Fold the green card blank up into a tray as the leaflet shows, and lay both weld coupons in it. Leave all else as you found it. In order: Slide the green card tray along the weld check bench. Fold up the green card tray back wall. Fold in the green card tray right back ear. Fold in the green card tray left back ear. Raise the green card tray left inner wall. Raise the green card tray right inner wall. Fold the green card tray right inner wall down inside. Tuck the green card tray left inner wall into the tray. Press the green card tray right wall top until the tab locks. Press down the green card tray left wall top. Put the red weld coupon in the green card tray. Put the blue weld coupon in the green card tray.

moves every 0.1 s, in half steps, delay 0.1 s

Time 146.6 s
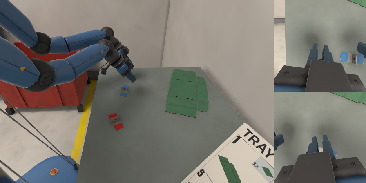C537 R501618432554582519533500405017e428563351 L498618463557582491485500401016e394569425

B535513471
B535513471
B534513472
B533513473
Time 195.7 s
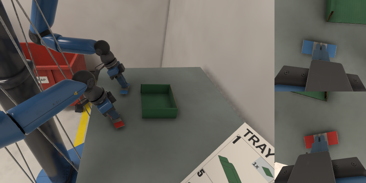C537 R481625372539590520546500411003e412569296 L488625428546588494488499401003e383568450

R559432466499512498500 L565450463500496500500
R572450460499514498500 L585464454500494500500
R580466454500516500500 L595474449500492500500
R577484453500516500500 L595484447500492500500
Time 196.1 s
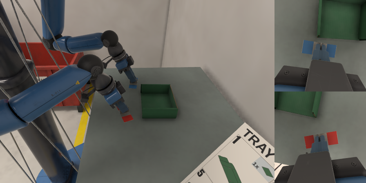C537 R493610365540590517539500408003e406571308 L502612420547588496492500400003e401575449

R573498457499514498500 L589492450500494500500
R569510459497514499500 L583498451500494500500
R562514462500512500500 L578502455500494500500
R537508476500508500500 L576508456499496498500
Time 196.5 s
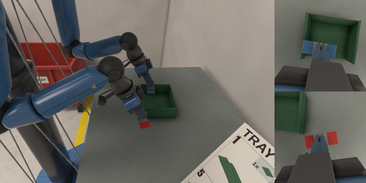C537 R510609355542590512528500404003e412576323 L522611409546589499498500400003e425580441

L570512461499496498500
L542508476
L512500492
hold
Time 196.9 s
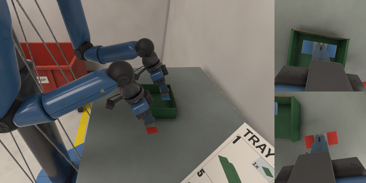C537 R515610352542590511525500403003e415577325 L537613401546589501501500400003e439579434

L496498502
hold
hold
L503524501500498500500
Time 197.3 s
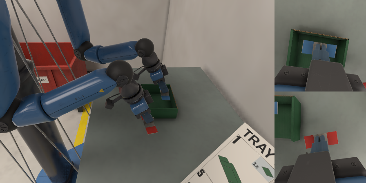C537 R514610352542590511525500403003e415577325 L536613401547588500501500400003e439580434

L503550501
R500500500 L500564500500498500500
L498564501
L498550501
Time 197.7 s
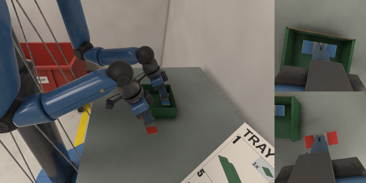C537 R514610352542590511525500403003e415577325 L537622401547588501502500400003e438580435

L498534501500500500521
L498518501
L498508501
hold
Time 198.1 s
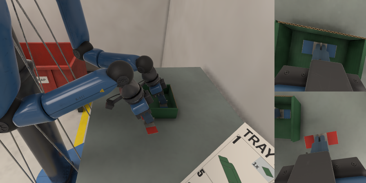C537 R514610352542590511525500403003e415577325 L537630401547588501502500400003e437580435

hold
L502500499
hold
hold
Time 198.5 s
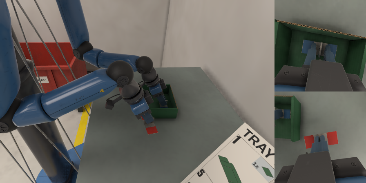C537 R514610352542590511525500403003e415577325 L537631401547588501502500400024e437580435

hold
hold
hold
L498500501
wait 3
L497486499
L495468498
